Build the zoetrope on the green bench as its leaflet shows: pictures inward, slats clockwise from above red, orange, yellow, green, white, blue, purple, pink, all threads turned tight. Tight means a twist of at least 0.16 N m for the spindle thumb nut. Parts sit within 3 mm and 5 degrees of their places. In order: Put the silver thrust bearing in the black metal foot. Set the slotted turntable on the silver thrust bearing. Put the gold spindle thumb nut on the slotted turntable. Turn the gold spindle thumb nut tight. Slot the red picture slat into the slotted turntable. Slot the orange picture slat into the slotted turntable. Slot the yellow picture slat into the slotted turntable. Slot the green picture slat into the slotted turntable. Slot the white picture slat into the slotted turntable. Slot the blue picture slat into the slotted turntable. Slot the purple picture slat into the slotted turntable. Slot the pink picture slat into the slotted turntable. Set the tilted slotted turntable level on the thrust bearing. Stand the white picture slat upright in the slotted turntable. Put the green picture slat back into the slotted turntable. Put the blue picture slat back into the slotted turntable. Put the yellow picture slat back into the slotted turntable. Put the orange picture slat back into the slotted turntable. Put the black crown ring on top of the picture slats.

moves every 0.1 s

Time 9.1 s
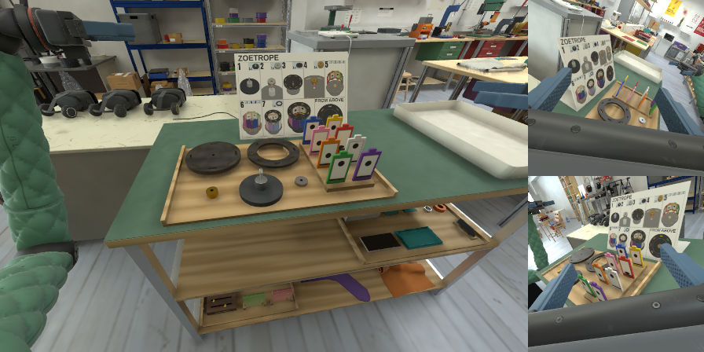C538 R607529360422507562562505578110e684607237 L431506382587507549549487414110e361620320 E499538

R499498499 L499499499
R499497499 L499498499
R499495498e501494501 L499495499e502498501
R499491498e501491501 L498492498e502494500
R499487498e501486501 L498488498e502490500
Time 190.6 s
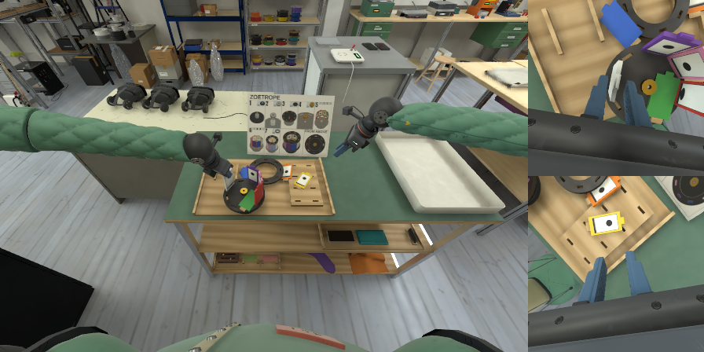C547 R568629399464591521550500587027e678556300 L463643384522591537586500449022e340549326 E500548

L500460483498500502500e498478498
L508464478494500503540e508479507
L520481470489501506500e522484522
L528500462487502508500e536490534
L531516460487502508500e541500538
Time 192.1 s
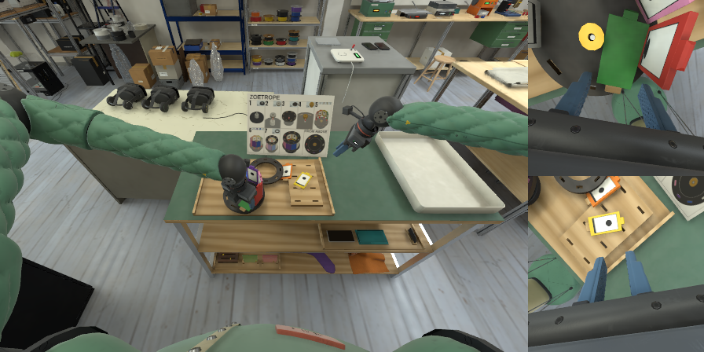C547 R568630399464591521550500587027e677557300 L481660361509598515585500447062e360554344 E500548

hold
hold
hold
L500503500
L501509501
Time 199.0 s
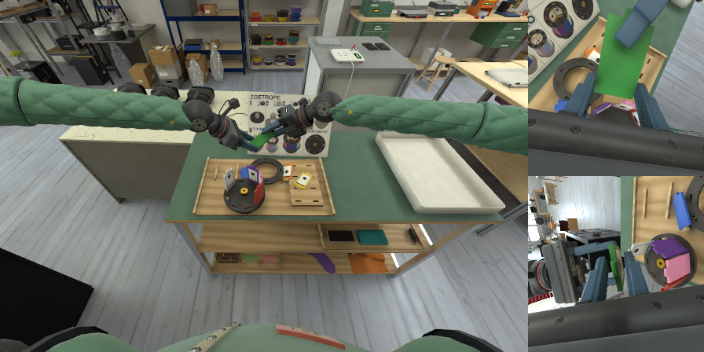C547 R499607397418555515557579521023e656561329 L491614392570567525534500406051e343539328 E500548

hold
hold
hold
R500498498500501500478
hold
hold
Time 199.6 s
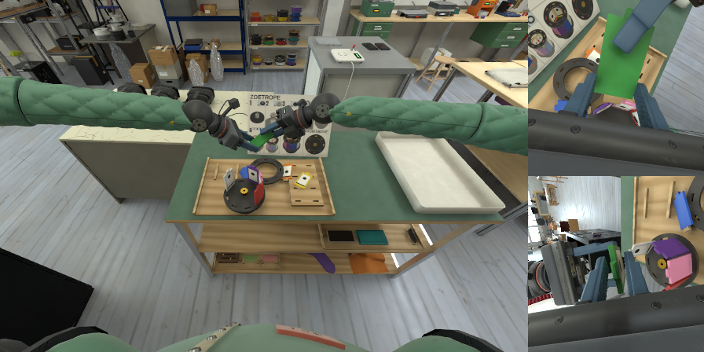C547 R499608397418555516557579520023e655561329 L491614392570567525534500406051e343539328 E500548

hold
hold
hold
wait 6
R500498498 L501499498501500500521
hold
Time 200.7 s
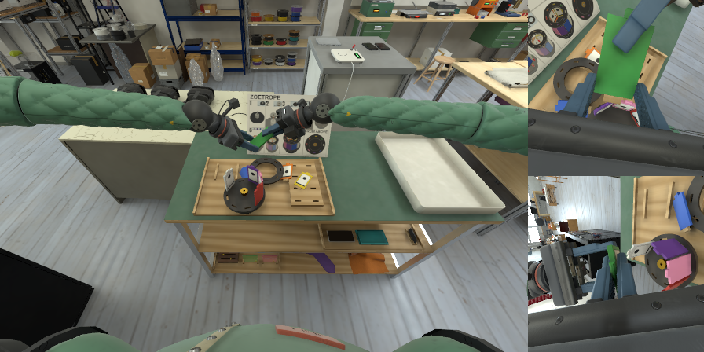C547 R499608397418555516558579521006e655561329 L491614392570567525534500406061e343539328 E500548

hold
L500499498500500500500
L496495497
L490488495
L479480491e486493484
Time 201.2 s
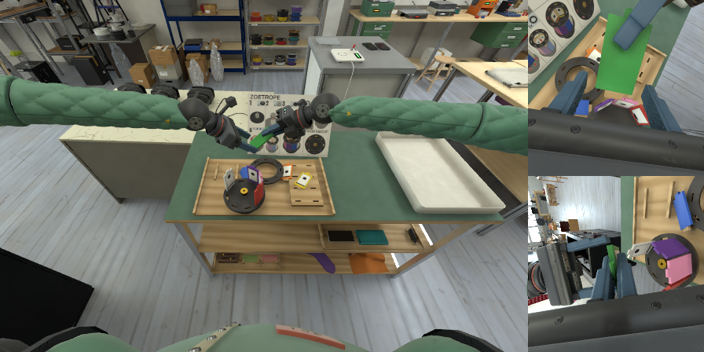C548 R499608397418555515557579520006e655561329 L488612391570567525534500406072e341539326 E500548

L468473489500500501500
L457476491499500502492
L450486495498500504500
R495501497501500497500e491495509 L445500502498500506500e478506471
R487504493501500493500 L445510508498500507500e485506478
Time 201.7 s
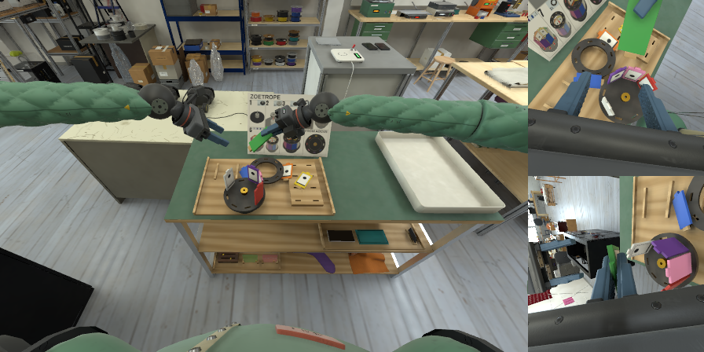C547 R497608396420557516559578521006e655560331 L464605390565572524534500406064e327537309 E500548

R477506487503501487500 L446516510497501508500e487507482
R470510482504501482500 L446518510497501508500e489508484
R464510478506502478500 L444517510497500508500e491505486
R462512476506502477500 L444517509497500509500
R462509476507502477500 L447515509497500509500
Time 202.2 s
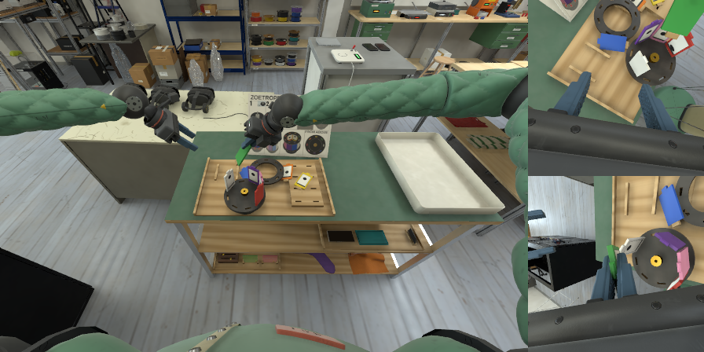C547 R481614387444579524582551525006e636545346 L435615395555582519533500406064e320540296 E500548

R464510476506502477500 L451515508498500508500
R465509477507502478500 L460512507498500507500
R465509478507502478500e419476531 L470508505498500505500
R466513478508502479500e414478527 L483504503499500503500e503499503
R469519480508502480500e415486521 L493501501500499502500
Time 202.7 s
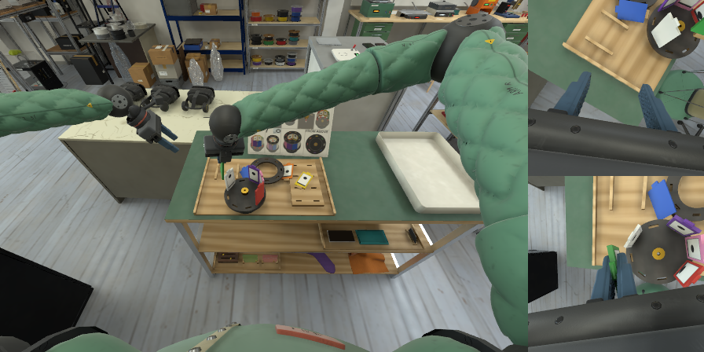C547 R462620376478591536596513526006e598531362 L419620399548586517533500406064e318541291 E500548

R479527484506501485500e432501514
R493536491503501491500e459515509 L503498498
R505540497501500496500
R511537500501500499500
R513530501
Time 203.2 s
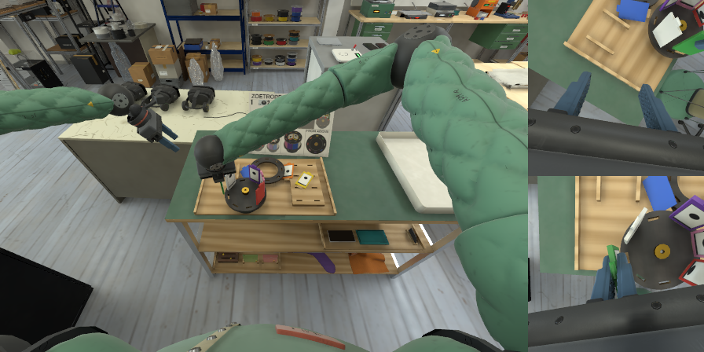C547 R461638373490591541597499525006e581536367 L420620399547587517534500406064e319540292 E500548

R511523501
R508515501e502511501
R503512499
R501507499
hold
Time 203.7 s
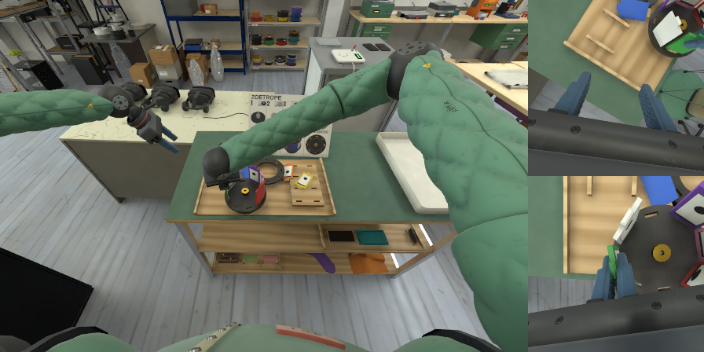C547 R463647374490591541597499525006e582543367 L419621399547587517534500406064e319540292 E500548

hold
hold
hold
R501499498
hold
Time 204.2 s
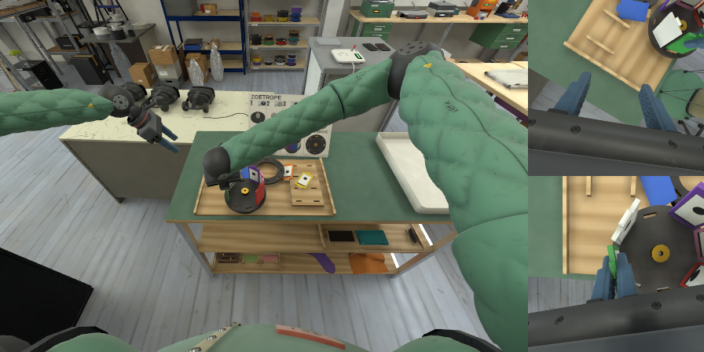C547 R463647374490591541597500525006e582543367 L419621399547587517534500406064e318540292 E500548

R501499498 L501497498
R502499499 L502497498
hold
hold
hold
hold
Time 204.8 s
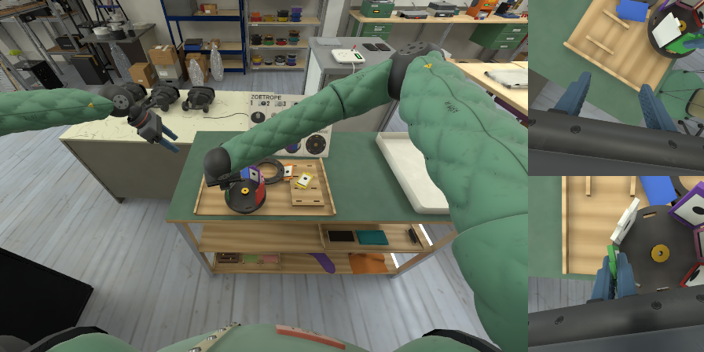C547 R463647374490591541597500525006e583543367 L420620399547587517534500406064e319540292 E500548

R501499499
R501500499
R501502499501500501500
R501504499
R501505499
R501505499
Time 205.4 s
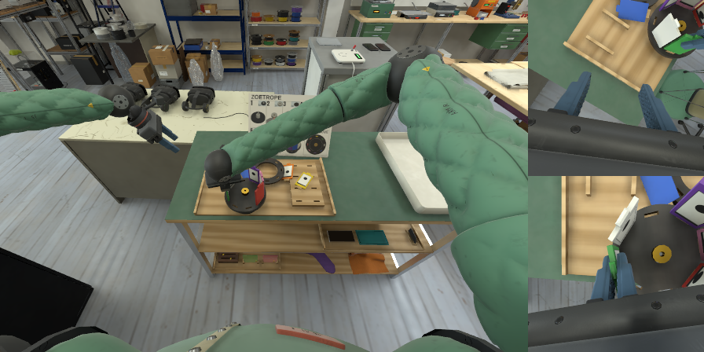C547 R464649374489590542597500525006e583545367 L420620399547587517534500406064e319540292 E500548

R501504499
hold
hold
hold
hold
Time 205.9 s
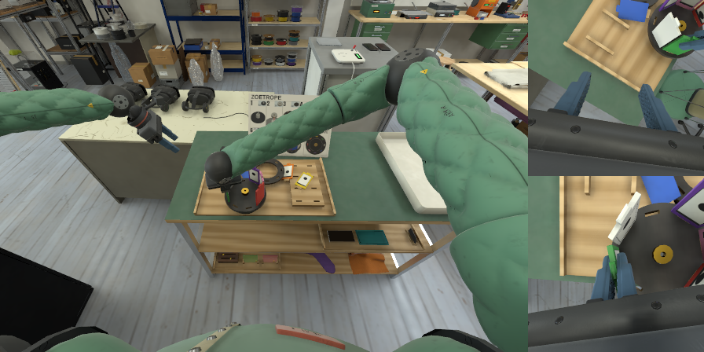C547 R463651374489590542597500525006e583546367 L420620399547587517534500406064e319540292 E500548

hold
hold
hold
hold
R501498499
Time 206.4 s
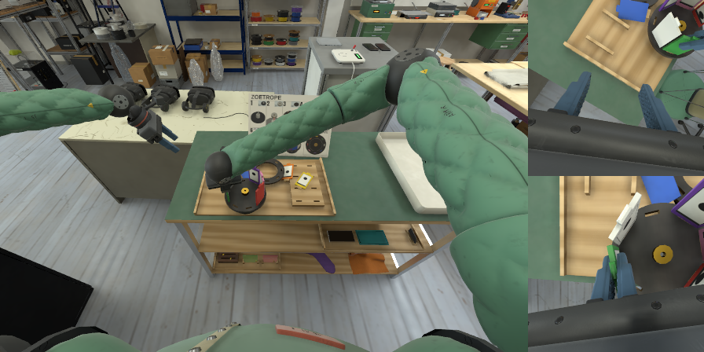C547 R463651374489590542597500525006e583546367 L420620399547587517534500406064e319540292 E500548

R502498498500498500500
R502498495500493500500
R503499491500488500500e504496499
R504499489500485500500e506492499
R504499489500484500500
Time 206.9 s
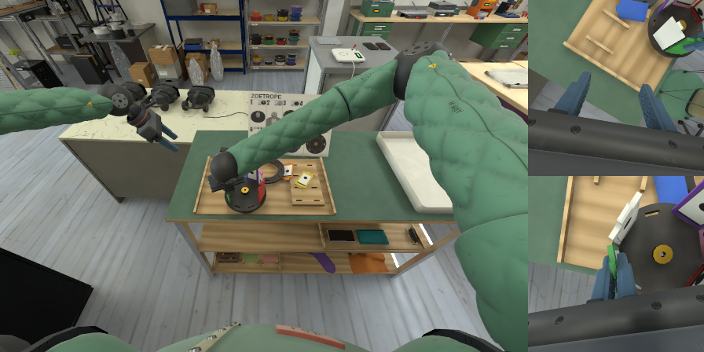C547 R464650371482590539591500542006e585544366 L420620399547587517534500406064e319541292 E500548

R505497490500484500500 L501497499
R505500490500484500500
R505498491500484500500
R506499491500484500500e507490498
R507499490500484500500e507488498
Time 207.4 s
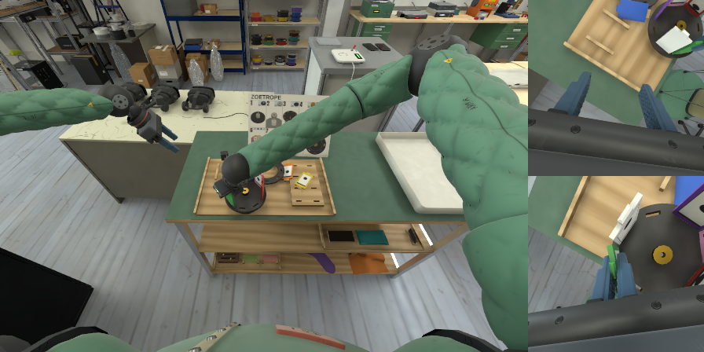C547 R466650367471590532575501566006e591540365 L419620399547587517534500406064e318540292 E500548

R507498491500485500500e507490498
R507498491500484499500
R508499492500484500500
R508499492500484500500
R509499493500485500500e502486497
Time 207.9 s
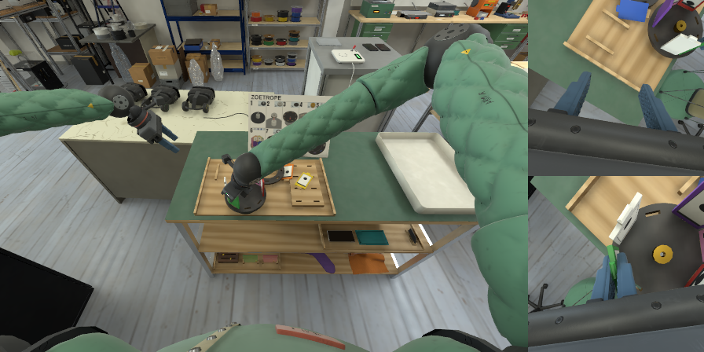C547 R470651363464590523553500585006e596535364 L419620399547587517534500406064e318540292 E500548

R509498493500484500500e498483497
R509499493500484500500e497481498
R509497494500484500500e497482498
R510500495500484499500e502492498
R510499495500484500500e508500497
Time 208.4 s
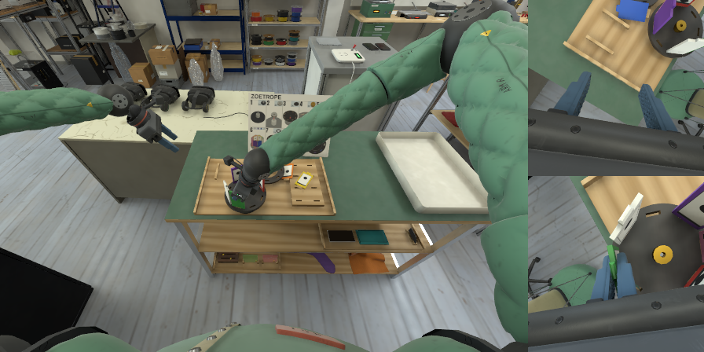C547 R474650361459590512527500596006e599526362 L419619399547587517534500406064e318540292 E500548

R510499496500484500500e510503498
R511499496500485500500e510506498
R510499496500485500500e511508498
R511499497500484500500e509508498
R510499497500483500500e505501499
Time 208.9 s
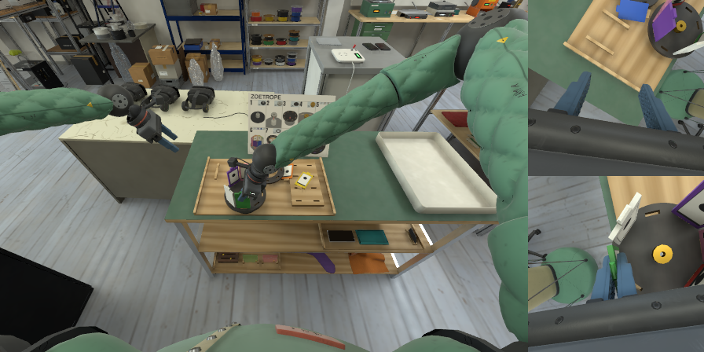C547 R479650359457590499499501600006e606529359 L419620399547587517534500406064e318541292 E500548

R510499497500484500500e502499499
R510499498500484500500e503503499
R511499499500484500500
R511499499500484500500
R511500500500484500500
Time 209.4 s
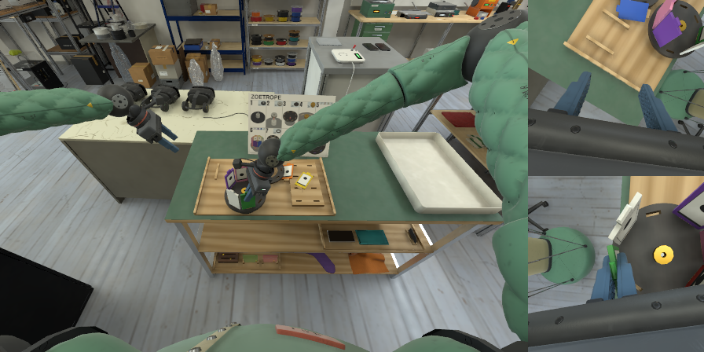C547 R484650359459590487471500596006e611529358 L419620399547587517534500406064e318540292 E500548

R511499501500484500500
R510499501500485500500
R507499500501488500517
R504499500500493500500
hold
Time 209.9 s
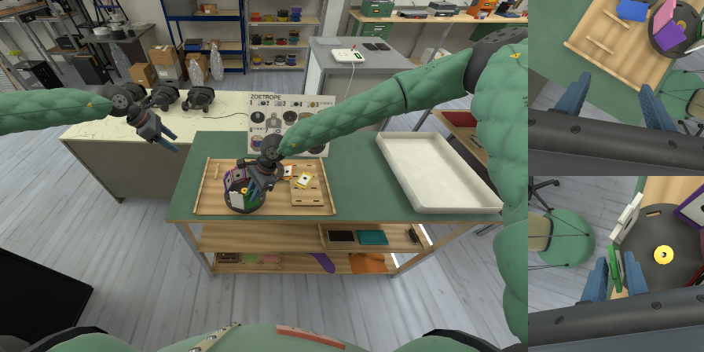C547 R487650360463590479452501588023e615535357 L419620399547587517534500406064e318540291 E500548

hold
hold
hold
R506489501e501497499
R510478503
R512465505
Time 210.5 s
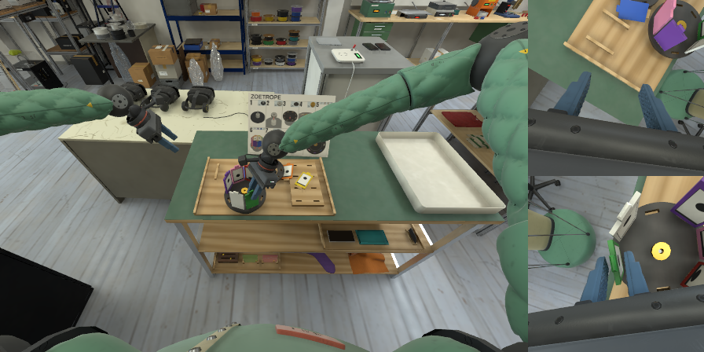C547 R489646361463590479452501588023e618532355 L419620399547587517534500406064e318540291 E500548

R513457505501501500504
R517453508500506500500
R522456511500511501500e524479482
R527466515500516501500
R531475517500519501500 L503498499500500500536
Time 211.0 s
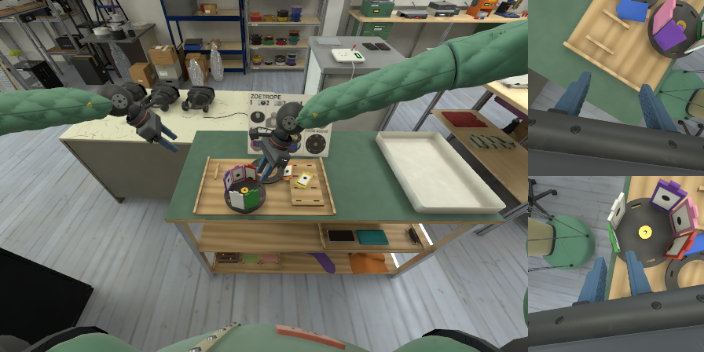C547 R498625367460590485465500594027e631519346 L419620399547587517534500406064e318540292 E500548

R533480519499521501500 L510499502500500501500
R533481519500521501500 L520501506499499503500
R533481519500521501500e521486480 L533503511498499505500
R533480519500522501500e519487480 L543504514498498506500
R534480520500522500500e525500479 L549504516498498507500
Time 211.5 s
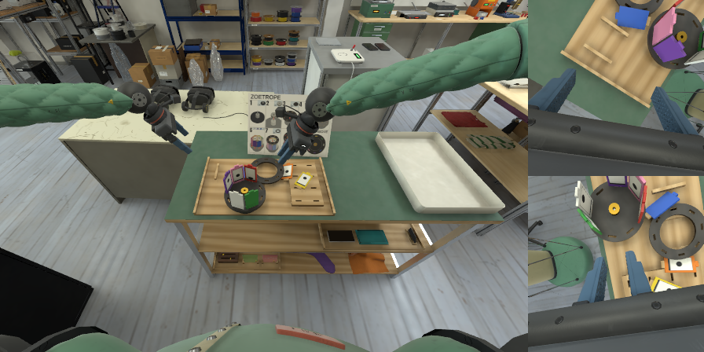C547 R515616378455589501503500600027e646512333 L431621403542590516535500407100e325537305 E500548

R534481519500521500500e525507480 L550504515497497508500
R535480519501521501500 L552504516497497508500
R534479518501521501500e521503480 L552504516498497508500
R533480517501521501500e521510482 L550504515498498507500e553491551
R532481517501521500500e517507484 L550504515497498507500
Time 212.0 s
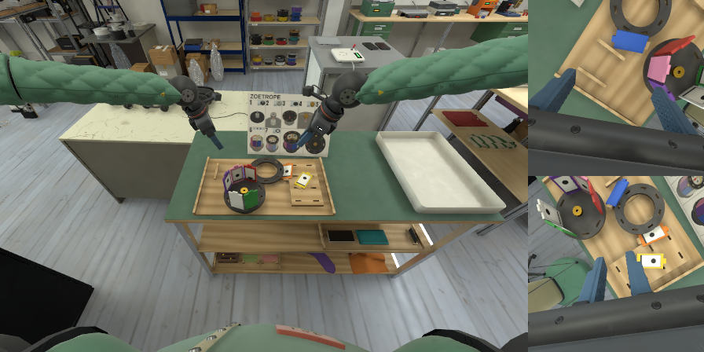C547 R531606388457589518540500592027e659513319 L456624412528595512540500408100e346530330 E500548

R528483515501518500500e511502488 L549509515497498508500
R520487511500513500500e504498494 L545516512497498508500
R511493505500507500500 L537523507497498507500
R502496501 L528528503498498506500
L517532498498499505500
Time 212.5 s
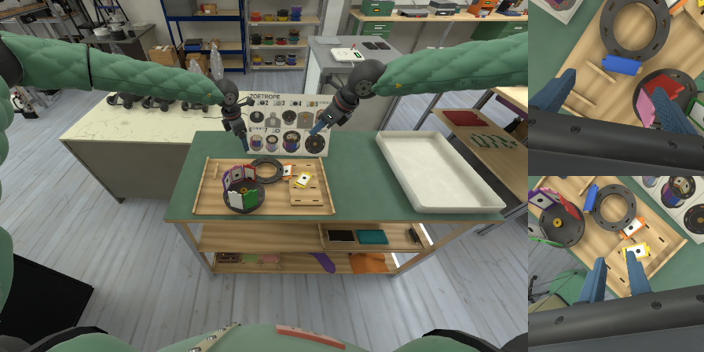C548 R540601393462588527558500582027e662512313 L477634418515599507543500410100e370530349 E500548

L510534495498500504500
R498498498 L507538493498500504500e526520516
L505537493499500504500
L506537492499500504500
L504537493499500503500
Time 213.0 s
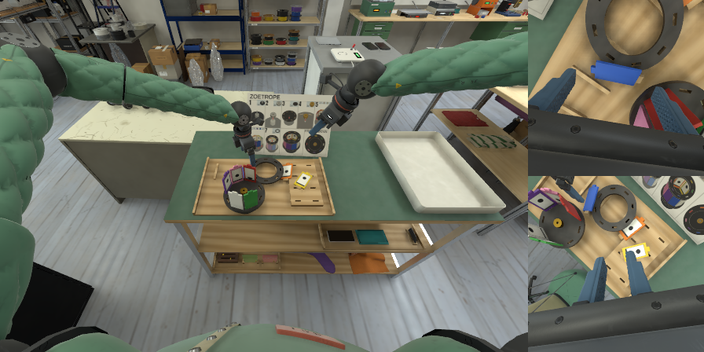C547 R540601393462588527557500582027e663512313 L482654415508600504543500410100e382538356 E500548

L504530494499500503500
L502522495
L500511496500500501500
L498503498
hold
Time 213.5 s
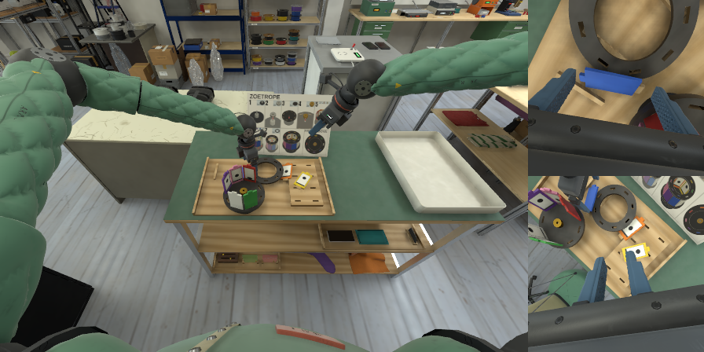C548 R540601393462588527557500582027e662512313 L483665413504600503543500410100e386544358 E500548

hold
hold
hold
R498499499 L498499500
R497499499 L497499500
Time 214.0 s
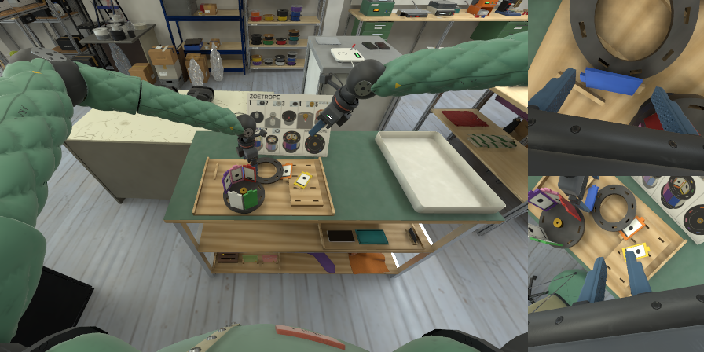C548 R540601393462588527557500582027e662512313 L483665414504600503543501410100e386544358 E500548

R497499498
hold
hold
hold
L500507499
L500516499
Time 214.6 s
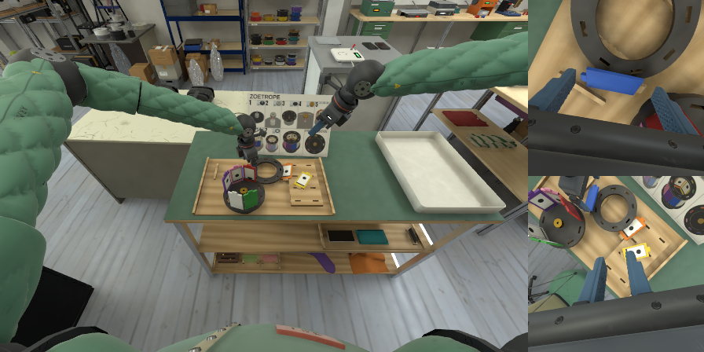C547 R540601393462588527557500582027e662512313 L483665414504600503543501410100e386544358 E500548

L500520499e513519506
L500517499e512516505
L500513499e510515504
L500510498e508514503
L500505499e508511503
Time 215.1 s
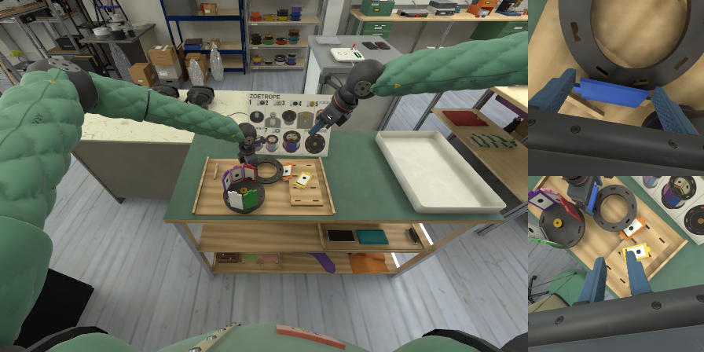C548 R540601393462588527557500582027e662512313 L484674414504600503543500410100e388549359 E500548

hold
hold
L499499498500500500460
L498499498500500500460
L499499499500500500460
